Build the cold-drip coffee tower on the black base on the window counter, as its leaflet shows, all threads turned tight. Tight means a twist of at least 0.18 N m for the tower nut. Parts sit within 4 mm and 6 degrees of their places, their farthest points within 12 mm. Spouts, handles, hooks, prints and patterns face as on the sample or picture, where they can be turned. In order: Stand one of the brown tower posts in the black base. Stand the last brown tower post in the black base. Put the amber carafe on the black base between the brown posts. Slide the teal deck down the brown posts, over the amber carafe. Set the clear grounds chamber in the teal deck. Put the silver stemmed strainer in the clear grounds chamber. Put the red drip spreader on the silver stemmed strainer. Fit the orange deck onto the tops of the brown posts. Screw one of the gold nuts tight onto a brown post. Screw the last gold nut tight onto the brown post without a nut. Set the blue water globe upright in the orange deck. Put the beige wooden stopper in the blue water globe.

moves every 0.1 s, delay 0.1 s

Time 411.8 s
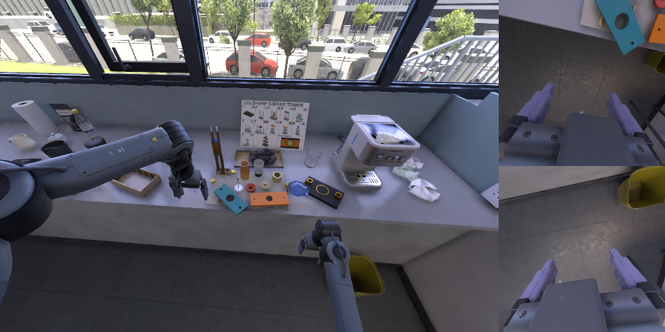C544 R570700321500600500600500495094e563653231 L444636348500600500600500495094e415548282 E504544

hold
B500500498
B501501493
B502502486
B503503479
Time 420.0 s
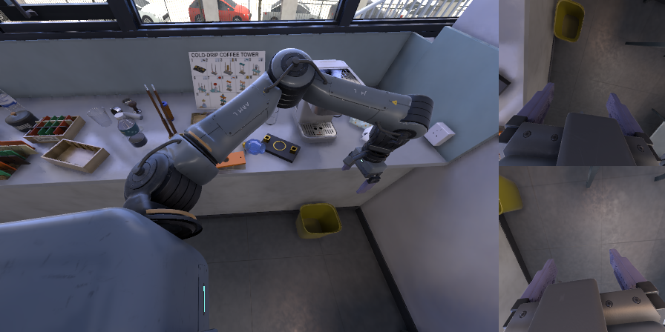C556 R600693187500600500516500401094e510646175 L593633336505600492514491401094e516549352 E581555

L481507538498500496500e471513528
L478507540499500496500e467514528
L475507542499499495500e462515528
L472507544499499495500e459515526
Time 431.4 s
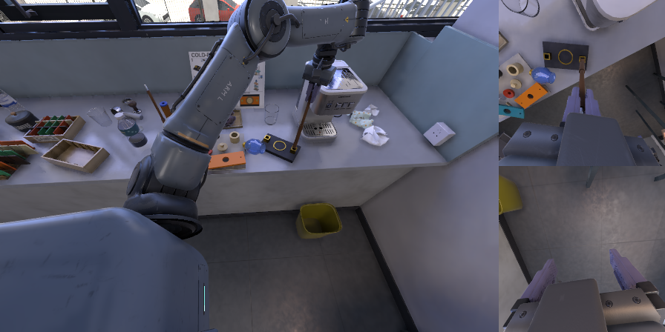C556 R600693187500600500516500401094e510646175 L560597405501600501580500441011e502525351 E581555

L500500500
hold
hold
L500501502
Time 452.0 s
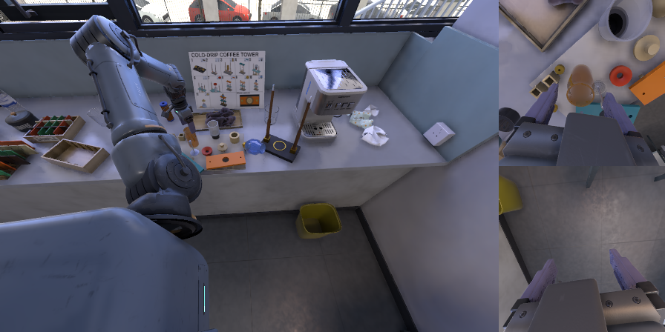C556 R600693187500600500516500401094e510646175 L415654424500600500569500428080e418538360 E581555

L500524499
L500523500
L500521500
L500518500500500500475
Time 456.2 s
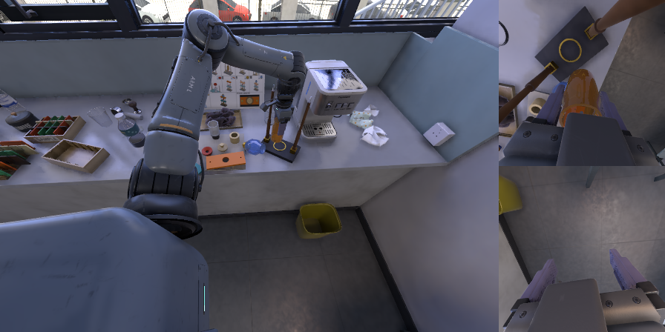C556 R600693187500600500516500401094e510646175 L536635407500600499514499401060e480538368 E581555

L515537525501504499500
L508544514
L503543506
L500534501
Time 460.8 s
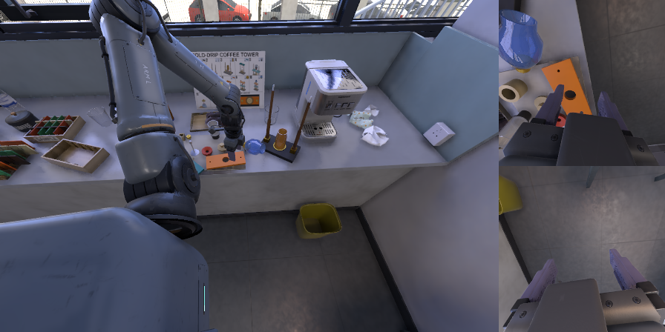C556 R600693187500600500516500401094e510646175 L476653378500600500465500406062e436522359 E581555

L446513499500507500500
L447513500500507500496
L447512499500507500500
L447512499500507500496
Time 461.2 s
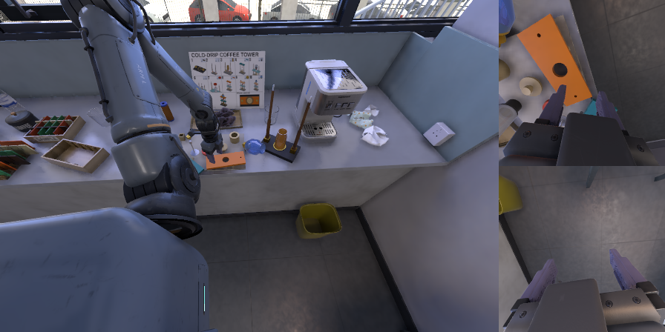C556 R600693187500600500516500401094e510646175 L452659378500600500455500411055e431519356 E581555

L447513500500507501500
L447513500500507501496
L447513499500507500500
L447513499500507500496
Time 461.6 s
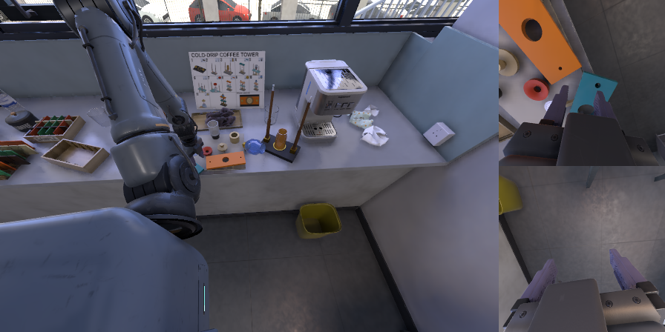C556 R600693187500600500516500401094e510646175 L428664378500600500445500416047e428522356 E581555

L449515499500507500500
L457516499500506500500
L469516500500504501500
L482513500500503501500
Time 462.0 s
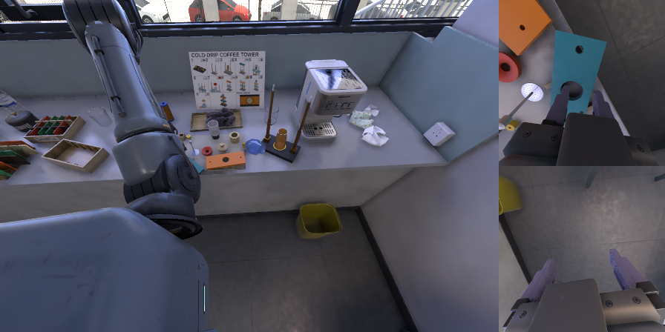C556 R600693187500600500516500401094e510646175 L409671377500600500438500422043e425529359 E581555

L493506500
hold
L500500500
hold
L500503500
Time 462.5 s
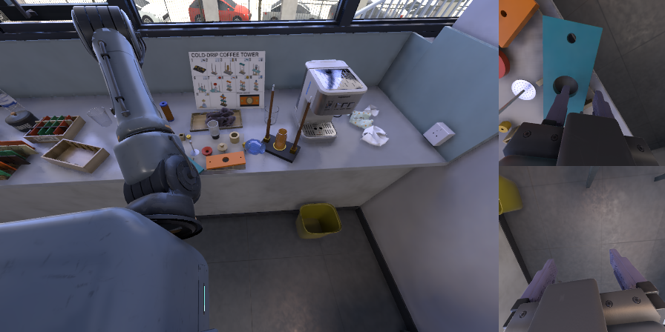C556 R600693187500600500516500401094e510646175 L407673377500600500437500423043e425531360 E581555

L501509500500499500500
L501512499
L501512499
L501509500500500500474
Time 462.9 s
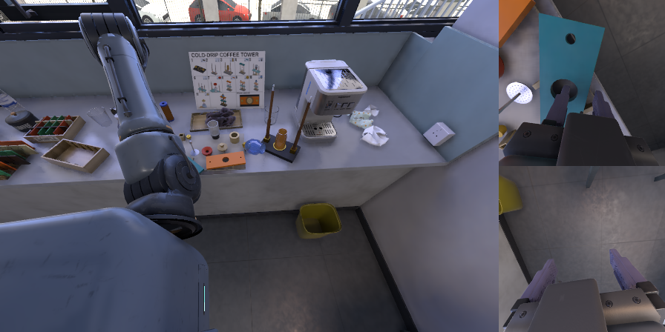C556 R600693187500600500516500401094e510646175 L408678377500600500438499422043e425535362 E581555

L500506500
L499503500
hold
hold
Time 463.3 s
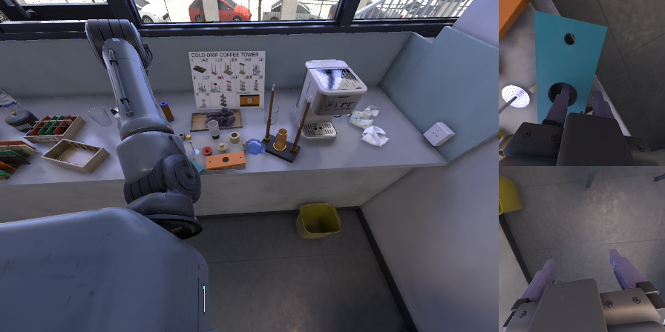C556 R600693187500600500516500401094e510646175 L407679377499600500438499422030e425536363 E581555

hold
hold
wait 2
L500485500
L501469500
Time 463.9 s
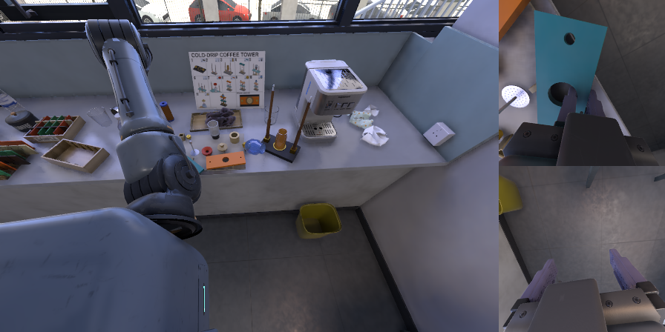C556 R600693187500600500516500401094e510646175 L408679377500600500437499422021e425534362 E581555

L501457502
L503451503
L510450507500499499500
L518454513
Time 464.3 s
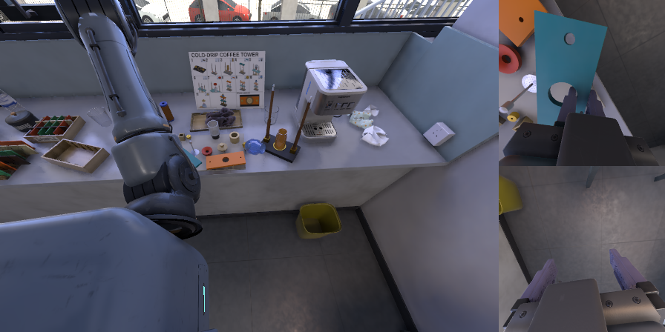C556 R600693187500600500516500401094e510646175 L409659378499600500438500422021e428516352 E581555

L526461518
L533467522500499500500
L538474526
L540479528500499500500
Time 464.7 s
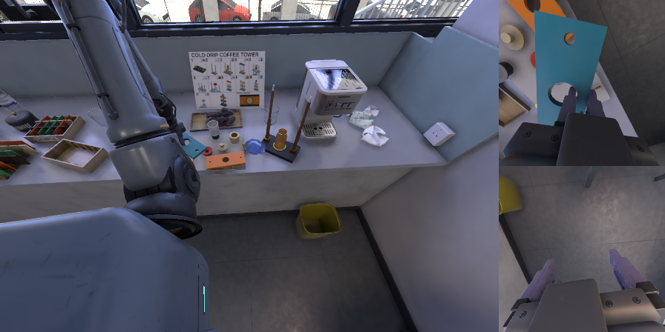C556 R600693187500600500516500401094e510646175 L422642387500600500439500421021e435507346 E581555

L541481527500498500500
L541481527
L542479525500499500500
L543478522500499499500
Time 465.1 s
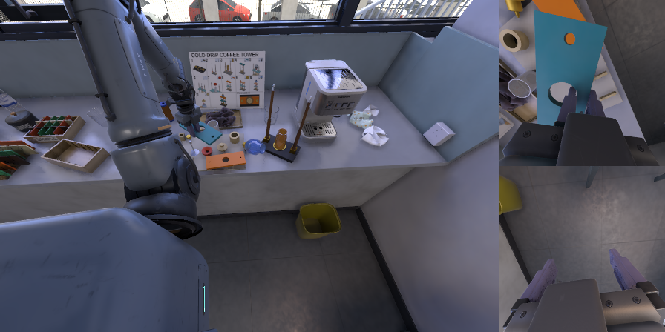C556 R600693187500600500516500401094e510646175 L440633399499600500440500420021e442505346 E581555

L543476519500499499500
L543475516500499500500
L543474513500499500500
L544472511500499500500e507497498
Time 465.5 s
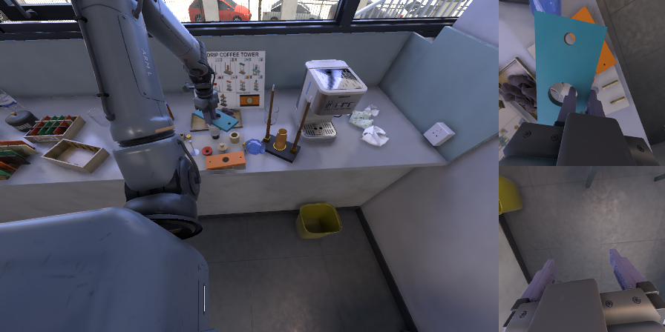C556 R600693187500600500516500401094e510646175 L459622407499600500442500419021e448502345 E581555

L544470508500498500500e497500500
L543470505e494503502
L542469502500499500500e496505504
L542469500500499500500e500506506
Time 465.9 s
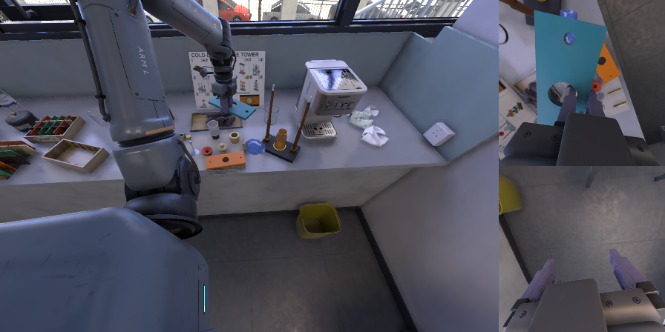C556 R600693187500600500516500401094e510647175 L479609410499600500444500417021e447503346 E581555

L542468500500499500500e506506509
L542468500500499500500e513506510
L542469500e519507510
L542469501500499500500e525507509
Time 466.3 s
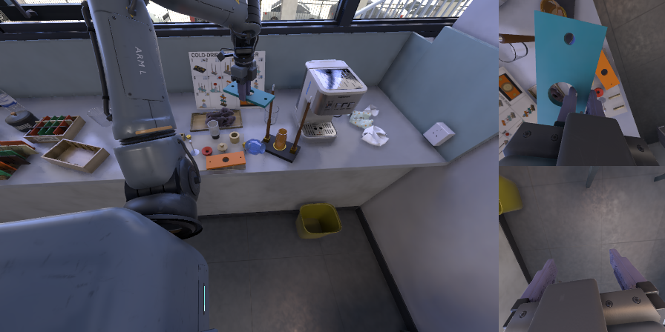C556 R600693187500600500516500401094e510646175 L498594410499600500445500417021e452506350 E581555

L542468501500498500500e533505506
L542468500e540499498
L542469500500499500500
L544472500500499500500
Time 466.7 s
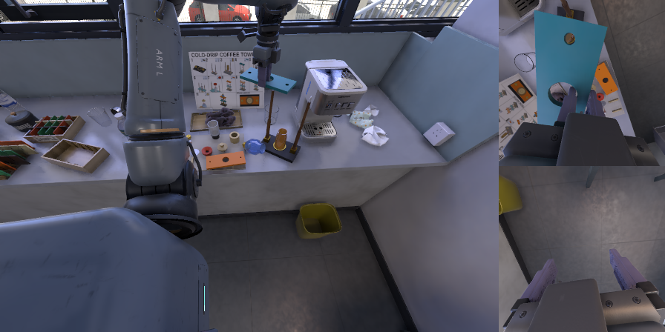C556 R600693187500600500516500401094e510646175 L516580410499600500447500415021e470506349 E581555

L546483500500498500500
L545497500
L530520500
L514538501500500499500
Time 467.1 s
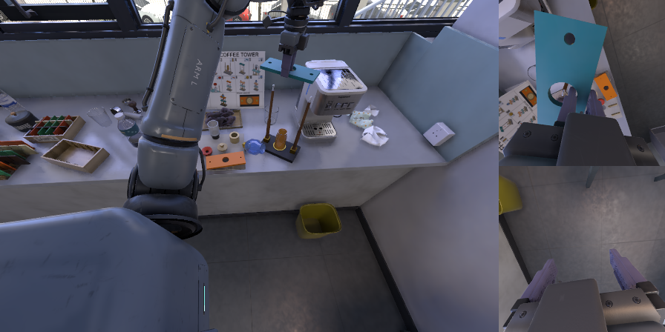C556 R600693187500600500516500401094e510646175 L536576410499600500448499414021e489511347 E581555

L504538501
L501528500
L500514500
L499504500
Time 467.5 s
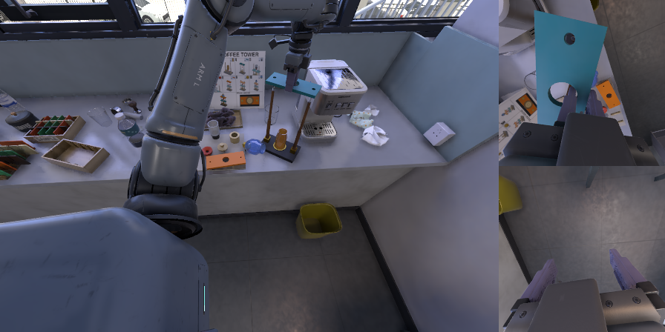C556 R600693187500600500516500401094e510646175 L538590410499600500448499414021e484515353 E581555

hold
hold
L500507500
L500514499
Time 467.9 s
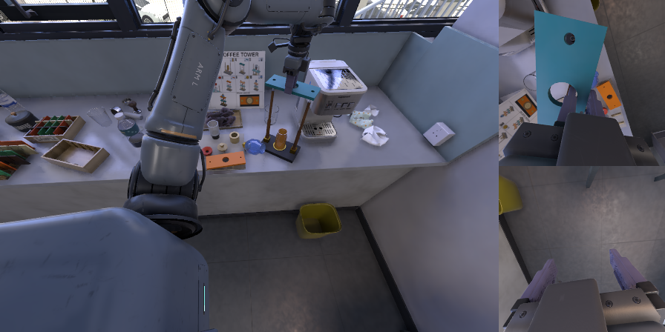C556 R600693187500600500516500401094e510646175 L538591410500600500448500414021e484515353 E581555

L500517499
L500515500
L500509500
hold
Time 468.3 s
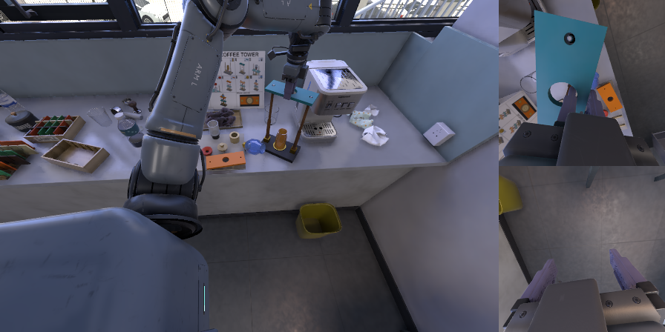C556 R600693187500600500516500401094e510646175 L538598410499600500448499414021e482518356 E581555

hold
hold
L500501500501500499500
L501502500
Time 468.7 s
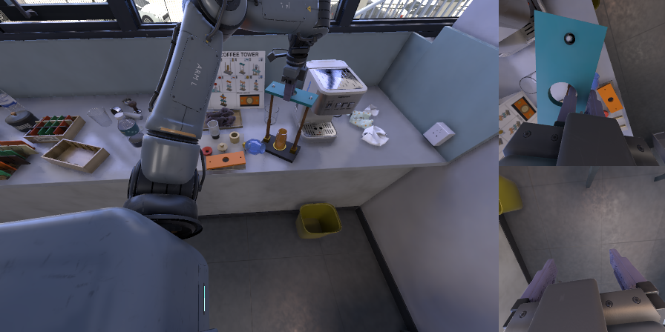C556 R600693187500600500516500401094e510646175 L538598409500600500448500414021e482518356 E581555

L500503500
L500504500
L500504500
L500504500
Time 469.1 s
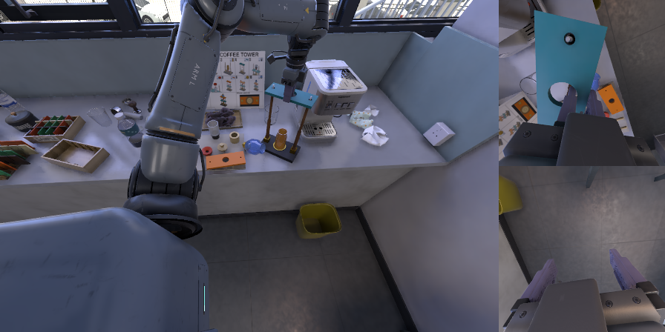C556 R600693187500600500516500401094e510646175 L538600409500600500448501414021e481518357 E581555

hold
hold
hold
L500511501
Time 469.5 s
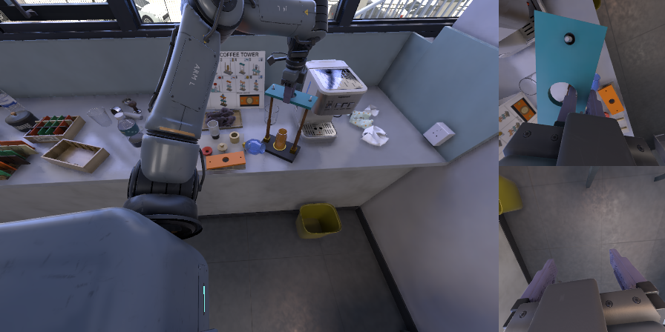C556 R600693187500600500516500401094e510646175 L538600409500600500448501414021e481519357 E581555

L500523501
L499529500
L500528500
L500528500500499500500
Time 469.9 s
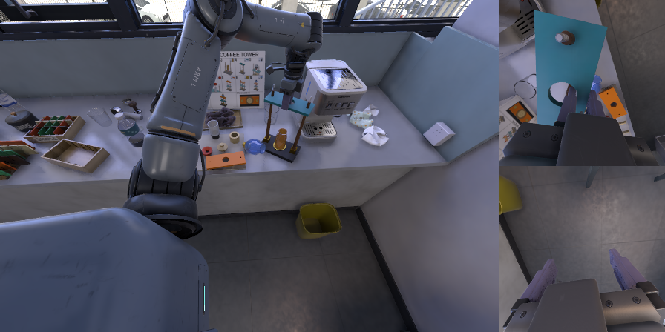C556 R600693187500600500516500401094e510646175 L538612410500600500448500414021e480524361 E581555

L500528500
L500529500
L500528500
L500528500
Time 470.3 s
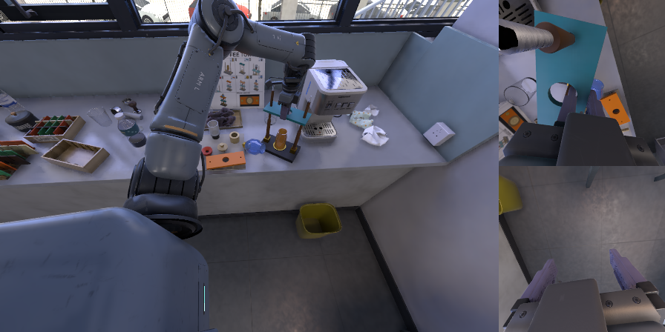C556 R600693187500600500516500401094e510646175 L538625410500600500449500414021e481530364 E581555

L500528500
L500527501
L500524501
L500518500
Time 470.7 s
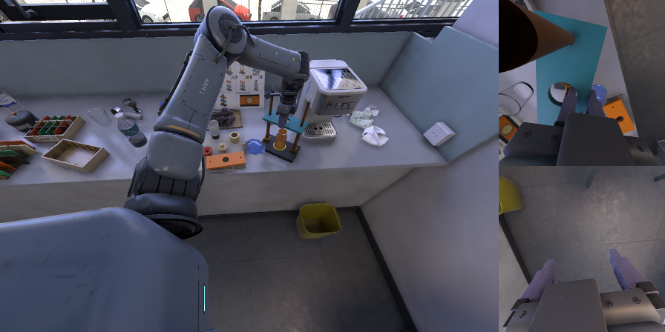C556 R600693187500600500516500401094e510646175 L538637410500600500449500414021e482536367 E581555

L500510500
L500504500
hold
hold
hold
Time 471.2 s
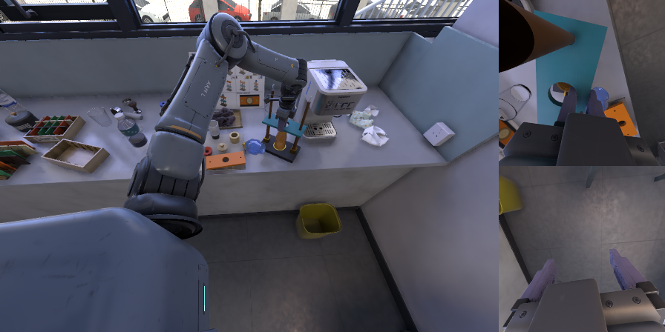C556 R600693187500600500516500401094e510646175 L538640410500600501449501414021e482537367 E581555

L500501500499500500520
hold
hold
hold
hold
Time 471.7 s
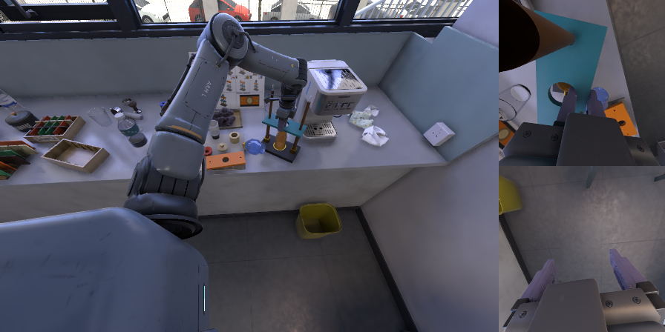C556 R600693187500600500516500401094e510646175 L538640410500600500449500414037e482538367 E581555

hold
L499492499
L497479498
L488473492
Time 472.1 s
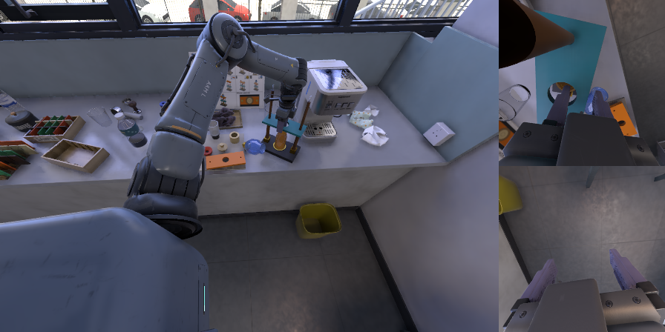C556 R600693187500600500516500401094e510646175 L537637409500600500449500414041e481535367 E581555

L475477481
L462489478500500500503
L455501482e450497503
L453509491500500501507
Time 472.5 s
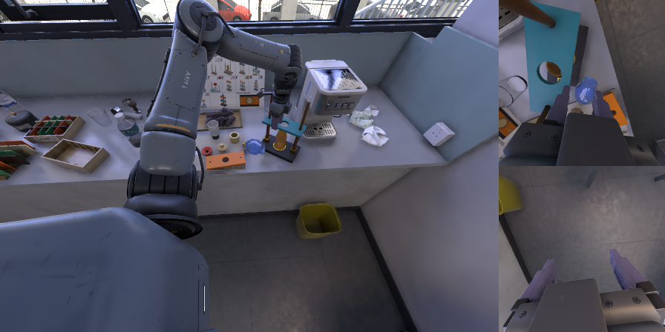C556 R600693187500600500516500401094e510647175 L525630402501600500449501414041e461531368 E581555

L452511503
L452511513500500500505
L453510519
L455511523500500501506
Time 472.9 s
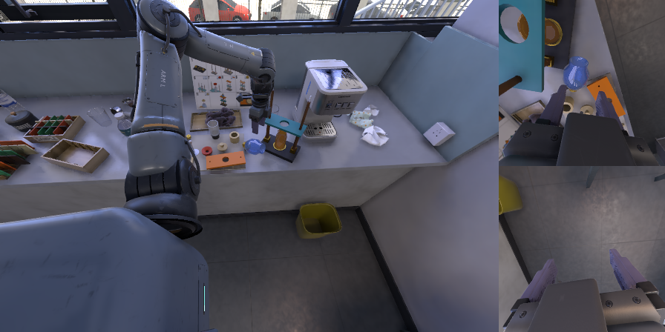C556 R600693187500600500516500401094e510646175 L504634405501600500449501414053e446530367 E581555

L456511525
L456511526500500500505
L456510526
L457511526500500500506
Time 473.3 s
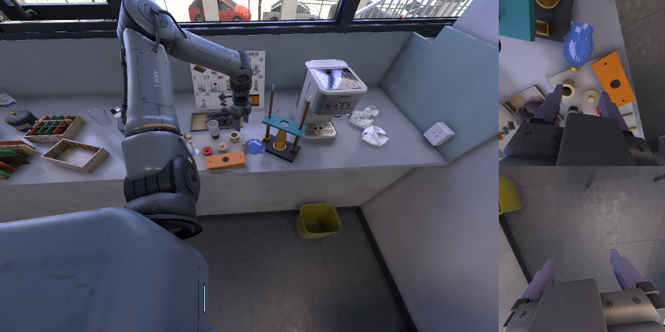C556 R600693187500600500516500401094e510646175 L484639416500600500449500414064e440530366 E581555

L457511526
L457511526500500500505
L457511526
L458512525500500501505
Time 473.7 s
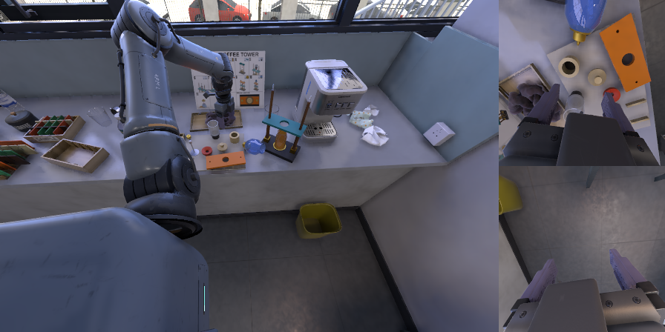C556 R600693187500600500516500401094e510646175 L464644427501600500449500414075e438534367 E581555

L460514524
L466515521501500500500
L477515514
L487511508
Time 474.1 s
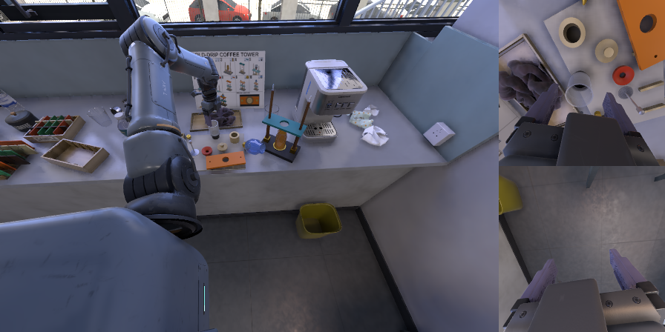C556 R600693187500600500516500401094e510646175 L448651437500600500449500414080e438542370 E581555

L495505503
hold
hold
L502511500
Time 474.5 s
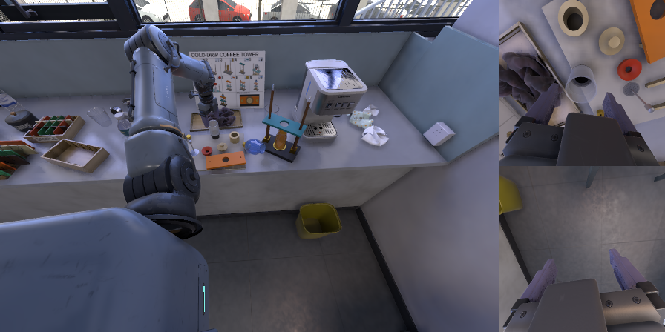C556 R600693187500600500516500401094e510646175 L446653438500600500449500414080e438543370 E581555

L502522500
L501524499
L500519500500500500475
L501512501
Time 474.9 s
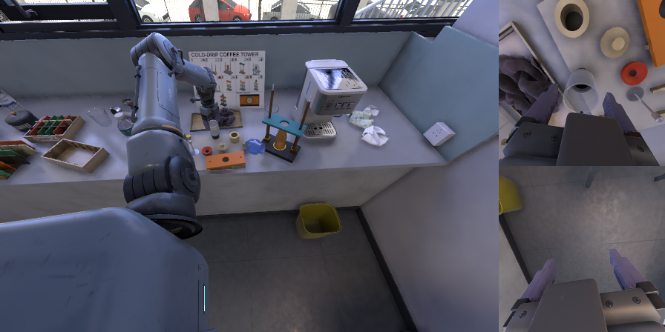C556 R600693187500600500516500401094e510646175 L446661438500600500449500414080e439549372 E581555

L500506501
hold
hold
hold
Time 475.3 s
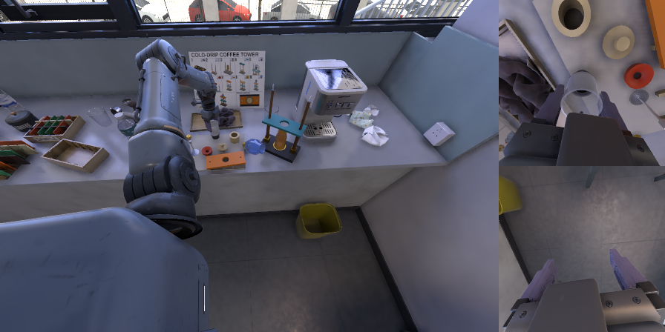C556 R600693187500600500516500401094e510646175 L446664439500600500449500414060e440550372 E581555

hold
hold
L503486498
L507471496
L516463493500498500500
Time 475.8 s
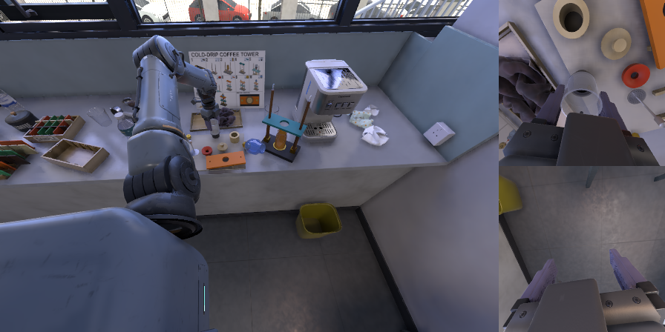C556 R600693187500600500516500401094e510646175 L448657438500600500449500414060e439545371 E581555

L526462487500496500500
L534466483500496500500
L539472480499495500500e505477492
L542477479499495500500
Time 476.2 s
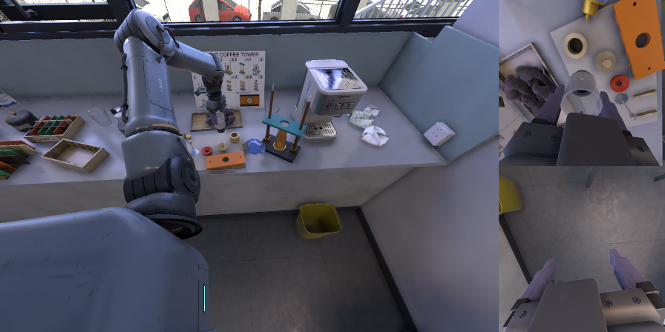C556 R600693187500600500516500401094e510646175 L462642431500600500455500411060e439533367 E581555

L543478479499495500500
L543479478499495500500
L543479479500495500500
L543479479500494500500
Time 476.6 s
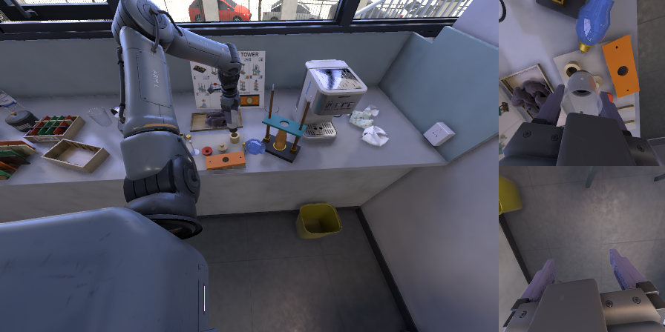C556 R600693187500600500516500401094e510646175 L481633421500600500462500408060e442529365 E581555

L543479479500494500500
L543479479500495500500
L543479479499495499500
L544479480499495499500
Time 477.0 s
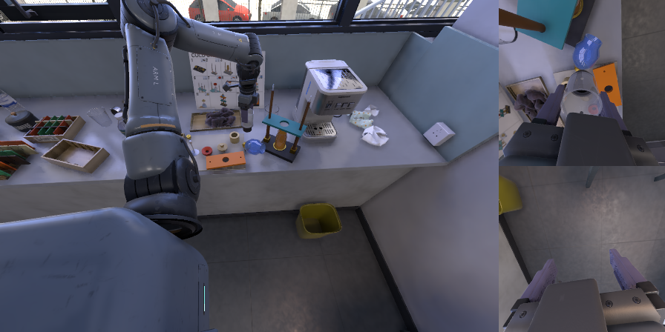C556 R600693187500600500516500401094e510646175 L501623411500600500470500405060e447527365 E581555

L545479483500495500500e526494499
L546479487500494500500e533492498
L547478493500494500500e537492496
L546480503500494500500e544494494
